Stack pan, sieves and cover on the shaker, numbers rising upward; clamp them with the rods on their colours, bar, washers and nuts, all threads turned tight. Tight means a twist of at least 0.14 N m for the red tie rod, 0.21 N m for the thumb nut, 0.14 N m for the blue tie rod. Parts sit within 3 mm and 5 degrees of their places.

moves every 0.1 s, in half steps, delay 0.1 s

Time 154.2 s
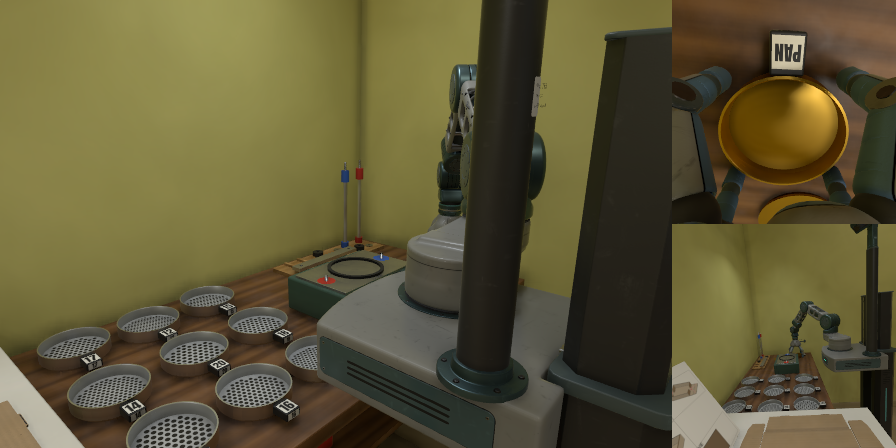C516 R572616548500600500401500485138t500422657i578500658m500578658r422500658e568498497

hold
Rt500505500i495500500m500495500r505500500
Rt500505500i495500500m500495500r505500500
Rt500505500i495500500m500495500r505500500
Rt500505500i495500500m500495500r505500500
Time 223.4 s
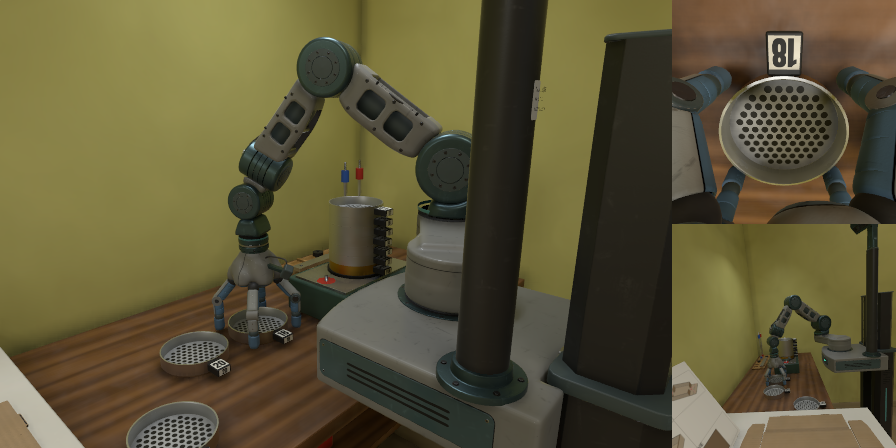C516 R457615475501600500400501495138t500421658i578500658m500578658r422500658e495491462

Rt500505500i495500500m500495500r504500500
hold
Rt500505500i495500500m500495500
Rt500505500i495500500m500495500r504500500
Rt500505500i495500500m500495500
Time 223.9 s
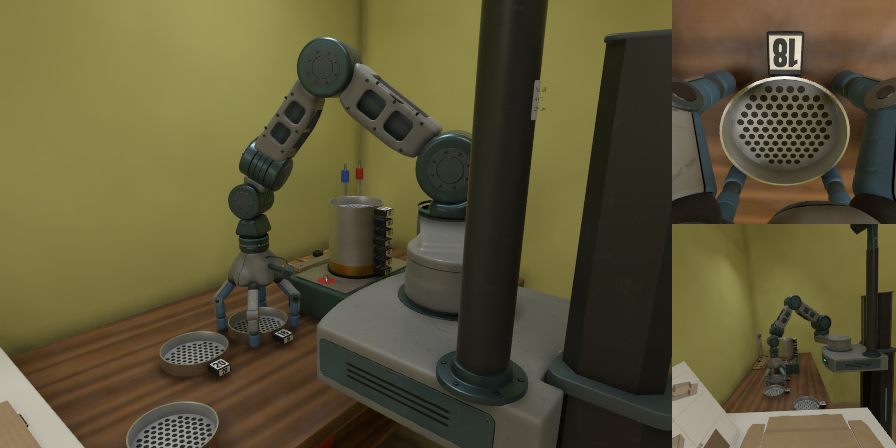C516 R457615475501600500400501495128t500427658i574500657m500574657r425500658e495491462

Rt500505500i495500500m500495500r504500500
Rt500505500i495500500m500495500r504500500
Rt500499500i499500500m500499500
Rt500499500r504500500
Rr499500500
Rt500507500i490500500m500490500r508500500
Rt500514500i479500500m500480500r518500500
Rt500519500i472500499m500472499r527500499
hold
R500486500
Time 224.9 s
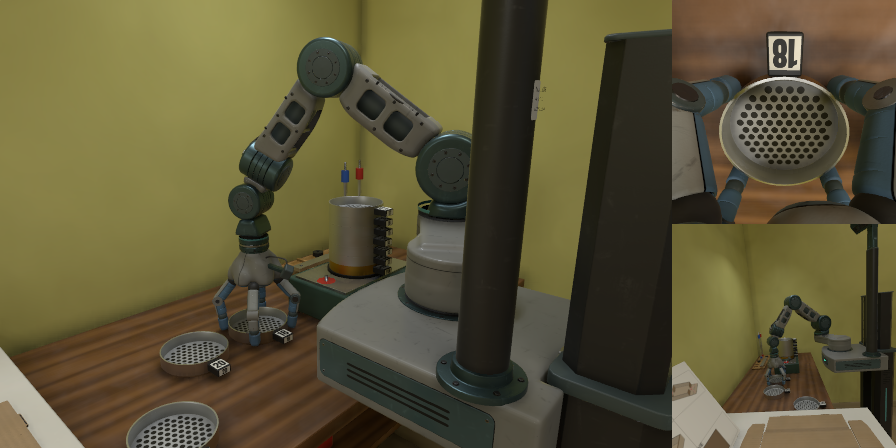C516 R457616475501600500400501495117t500433657i568500657m500569657r431500658e495491462

R500460500
R502430501t500516499m500472498
R505402503
R508386505
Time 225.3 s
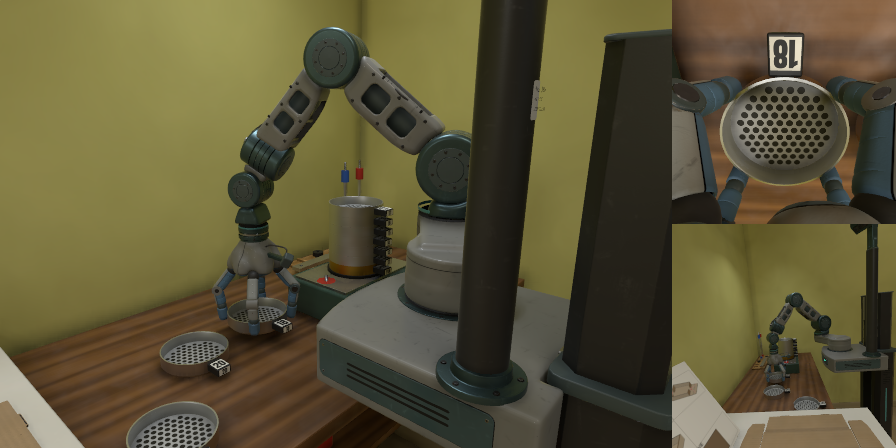C516 R457607475500600500400500495117t500433658i567500658m500569657r432500658e499486461

R513380509
R520380513
R527382517
R534384524
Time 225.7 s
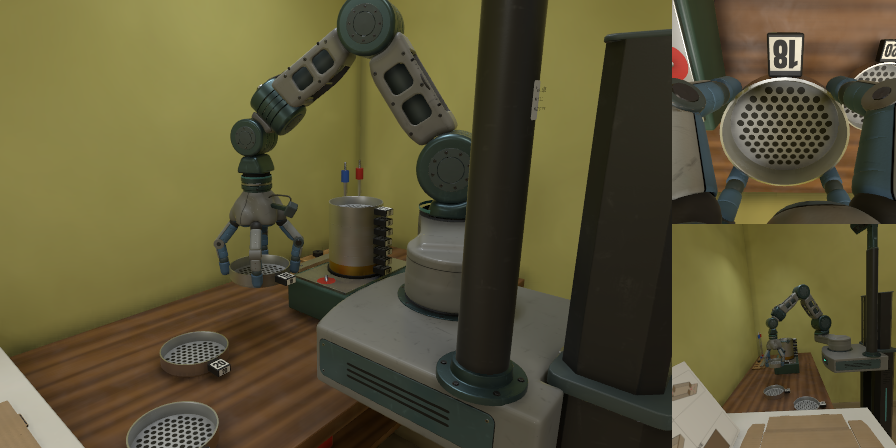C516 R460582477500600500400500494117t500433657i567500658m500569657r432500658e514473458

R543388530
R552394533i475501499m499473499r525501499
R562402540i475501499m499473499r525501499
R573416549i475501499m499473499r525501499
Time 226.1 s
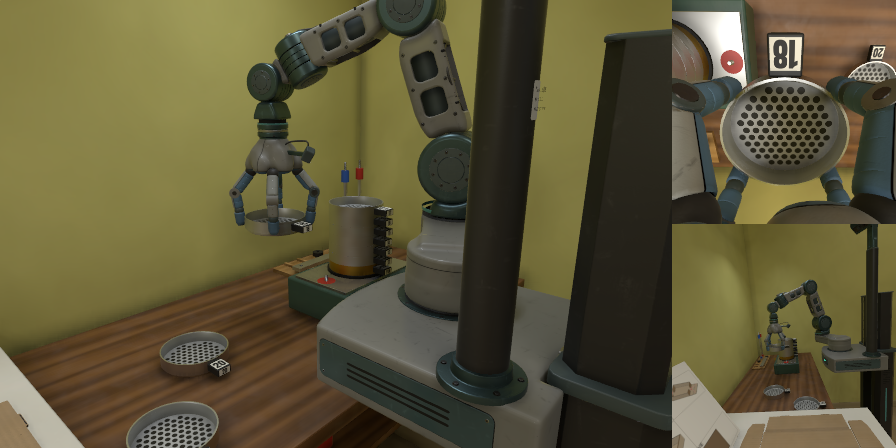C516 R468558482500600500400500494117t500433657i567500658m500569657r432500658e530467454

R583430556i475501498m499472499r525501499
R593448559i475501498m499472499r525501499
R598468563i475502498m499472499r525502499
R599492564i475502498m499472499r525502499e544498502
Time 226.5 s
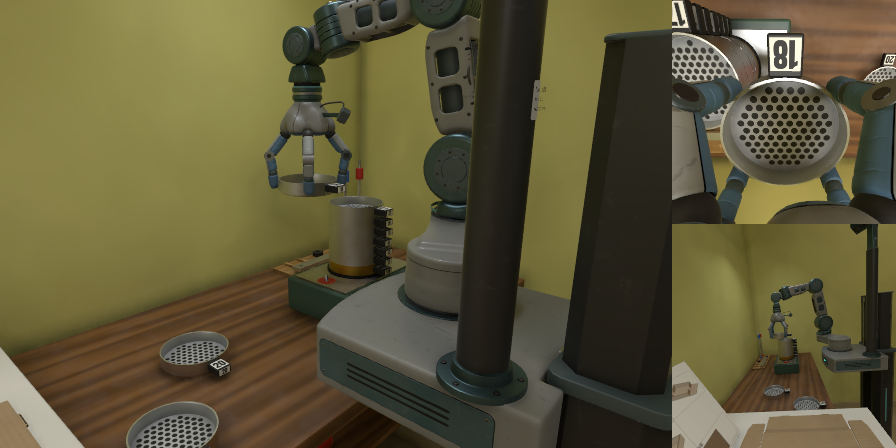C516 R486543494500600500400500494117t500434657i567500658m500570658r432500658e543465452

R596516561i475502498m499472499r525502499
R579534548i475502498m499472499r525502499
R547542530i475502498m499472499r525502499
R521532516i475502498m499472499r525502499
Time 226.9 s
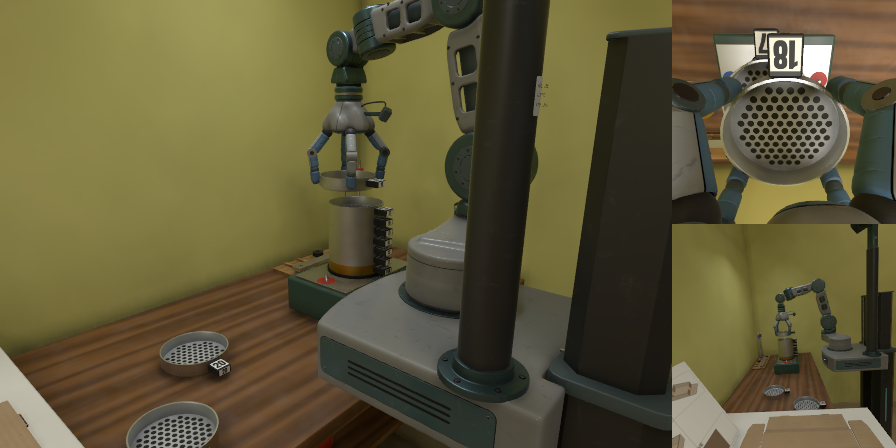C516 R506545506500600500400500494117t500434657i567500658m500570658r432500658e551465453

R508514505i475502498m499472499r525502499
Ri475503498m499472499r525503499
Ri475503498m499472499r525503499
Ri475503498m499472499r525503499
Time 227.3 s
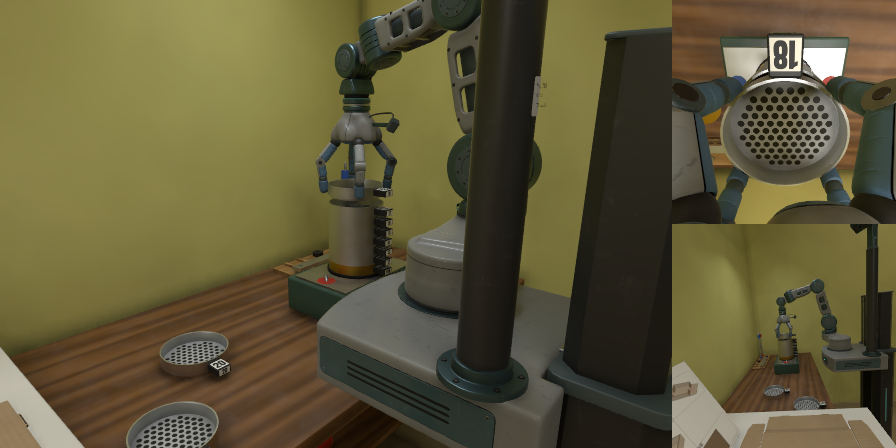C516 R509550509500600500400500495117t500434657i567500658m500570658r432500658e551465454

R500500500i475503498m499472499r525503499
Ri475503498m499472499r525503499
R504502498i475503498m499471499r524503499
R505506496i475503498m499472499r524504499
R504514498i475504498m499472499r524504499
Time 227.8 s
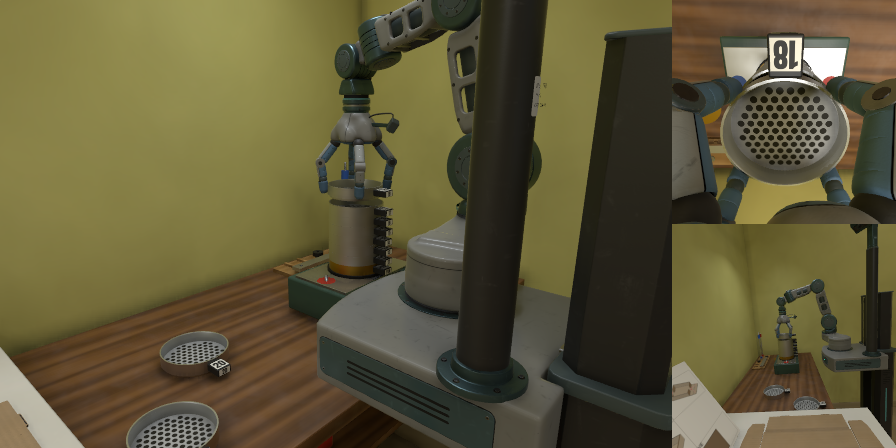C516 R509550508501600500400501495117t500434657i567500658m500570658r432500658e551465453

R503520499i475504498m499472499r524504499
R500518500i475504498m498472499r524504499
R500512500i475504498m498472499r524504499
R500506500i475504498m498472499r524504499
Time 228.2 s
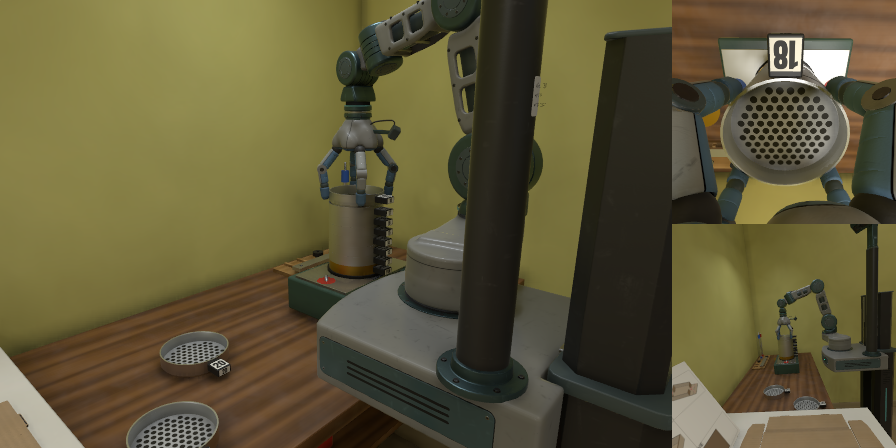C516 R509554508500600500400500495117t500434657i567500658m500570658r432500658e551465454

Ri475504498m499472499r524504499
R500500500i475504498m499472499r524504499
Ri475504498m499472499r524504499
Rt500511500i481503499m499479499r518503499
Rt500504500i494501500m500493500r506501500
Rt500499500i501500500m500501500r499500500
Rt500497500i503500500m500503500r497500500
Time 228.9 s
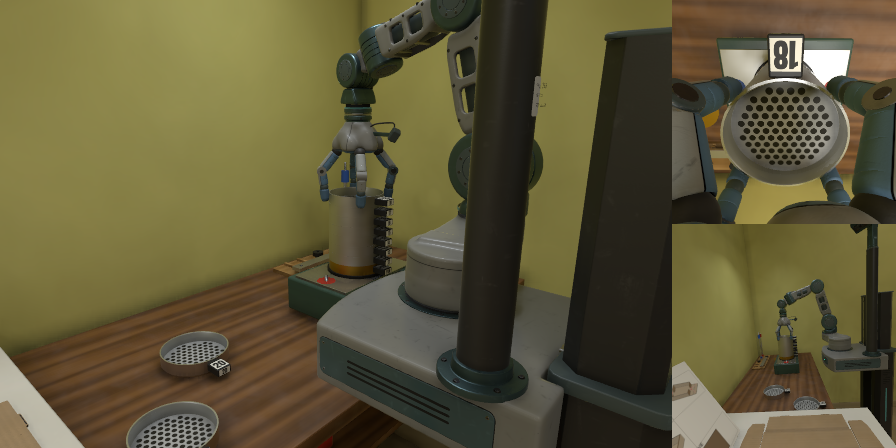C516 R509555508500600500400500495120t500433657i569500657m500571657r431500658e551465454

Rt500495500i504500500m500505500r496500500
Rt500487500i511500500m500510500r489500500
Rt500490500i509500500m500508500r491500500
Rt500494500i506500500m500503500r495500500
Rm500499500
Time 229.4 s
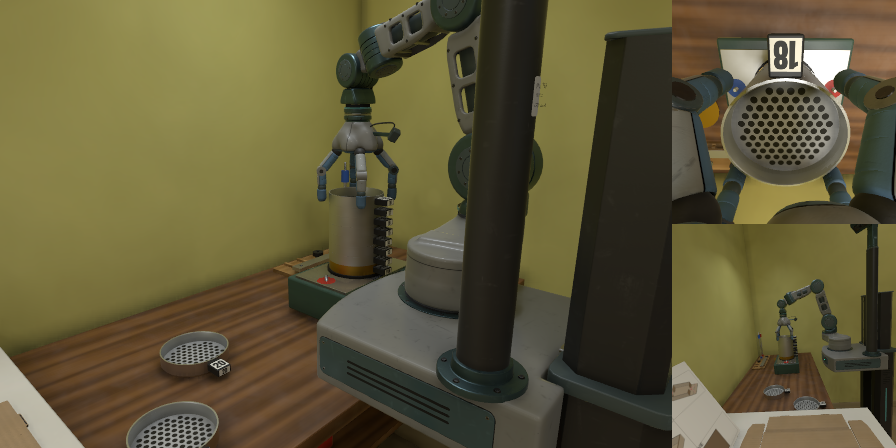C516 R509554508501600500400501495139t500422657i577500658m500580657r422500658e551465454

Rt500501500
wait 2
R500476500
R498450496
R487436480
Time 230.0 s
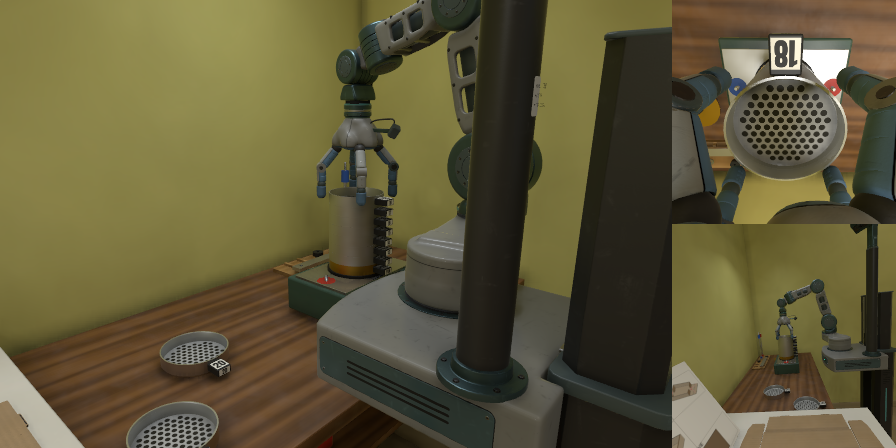C516 R509551508501600500400501495138t500422657i579500658m500579657r421500658e551465454

R474436459
R456458431
R446482411
R440506400
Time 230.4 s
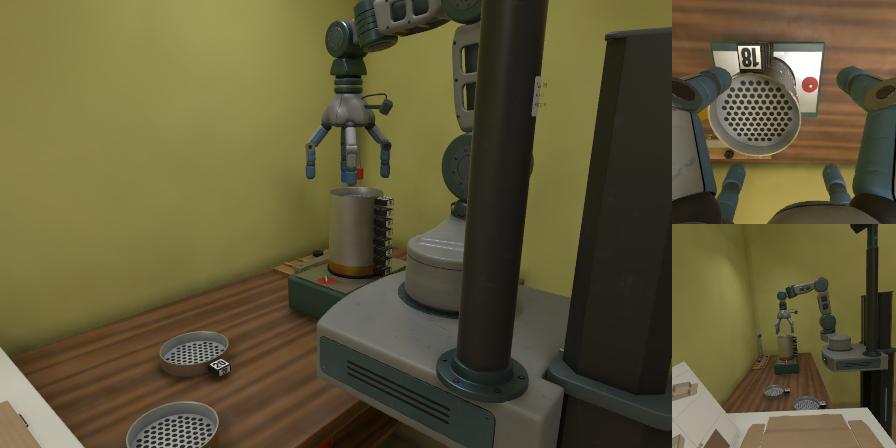C516 R502540497500600501400500495138t500422657i579500658m500579657r421500658e553464448

R438520396
R437530398497498501500
R439534399
R441540403
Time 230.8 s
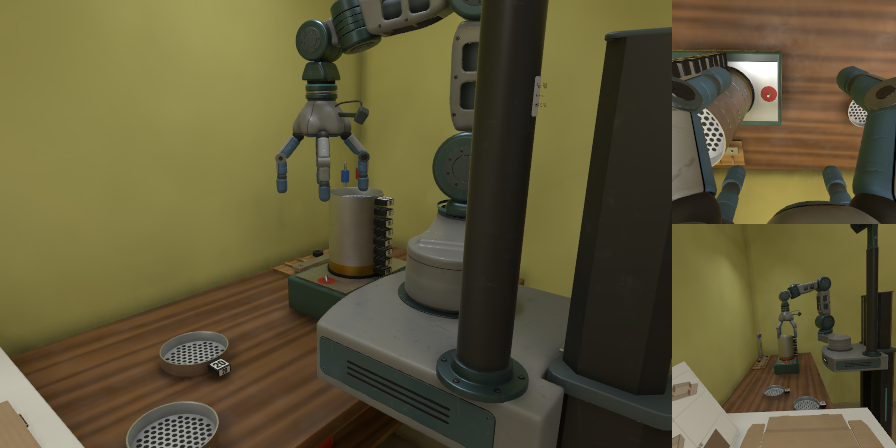C516 R489545475501600501400501494138t500422657i579500658m500579657r421500658e553463445

R441544403
R441546403497498501500
R441548403
R443552404499498502500
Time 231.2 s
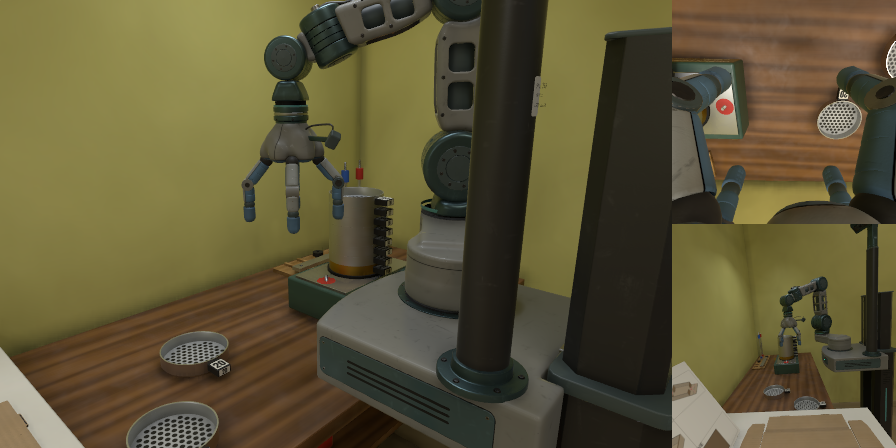C516 R477554454501600500400501493138t500422657i579500658m500579657r421500658e545463446

R443554404e427510489
R443556407e420516480
R445558408
R442560408497498501500
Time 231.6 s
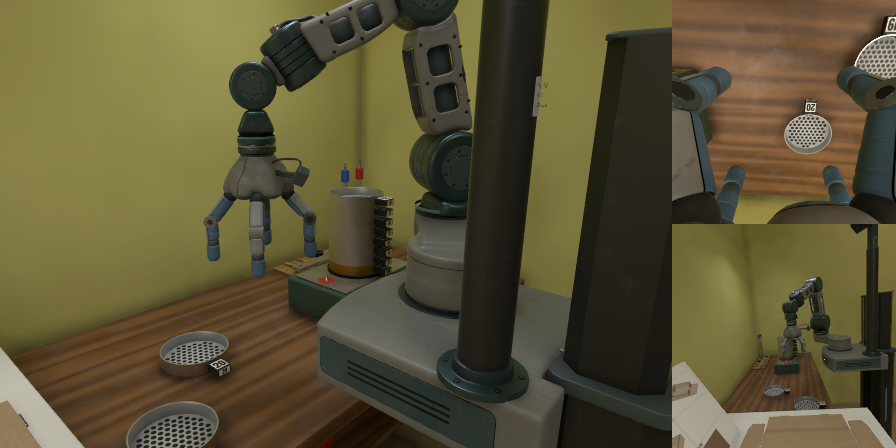C516 R465565434501600501400501493138t500422657i579500658m500579657r421500658e529465445

R442562408
R446564411499498502500
R447566412
R446568413
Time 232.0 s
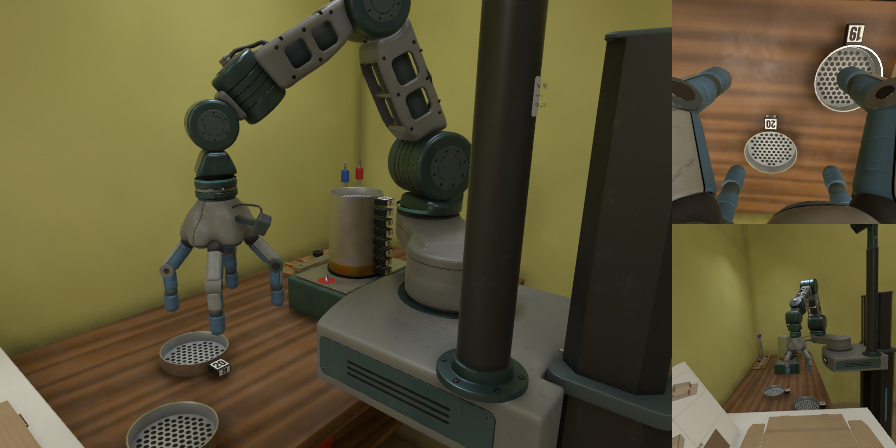C516 R453578414501600500400501492138t500422657i579500658m500579657r421500658e509470437

R449572417
R452578422499498502500
R459578431e436558447
R469568452
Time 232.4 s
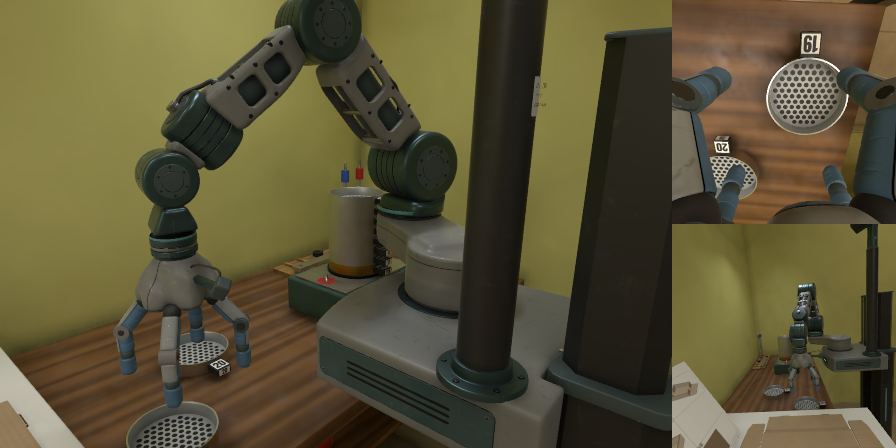C516 R443594397501600500400501491138t500422657i579500658m500579657r421500658e491479425

R483552475
R492530490
hold
hold
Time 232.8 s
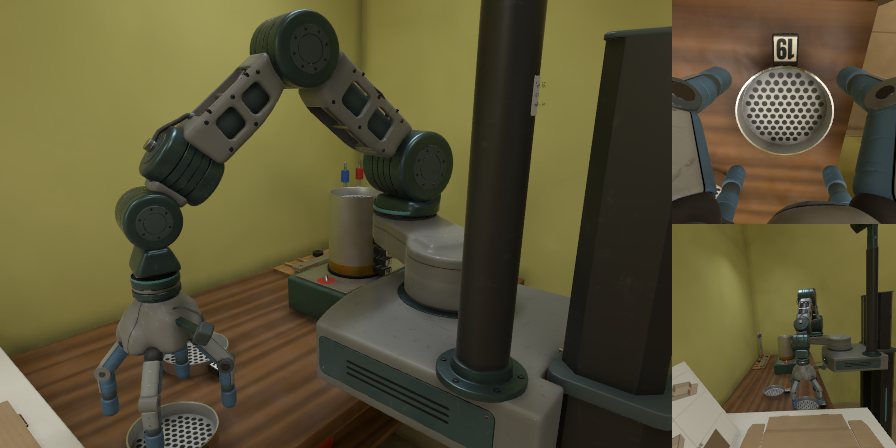C516 R440603391501600500400501491138t500422657i579500658m500579657r421500658e483487418

hold
R500524500
R500546500
R500550500
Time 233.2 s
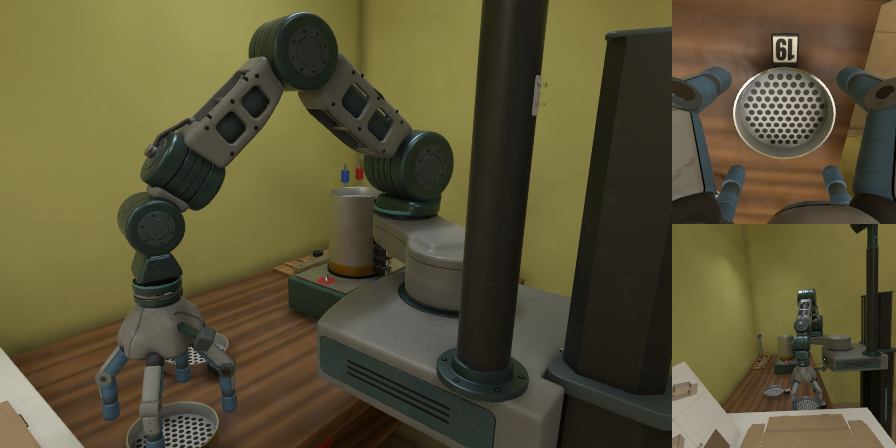C516 R440607391501600500400501491138t500422657i579500658m500579657r421500658e482488418

R500540500
R500530500
R500522500
R500512500
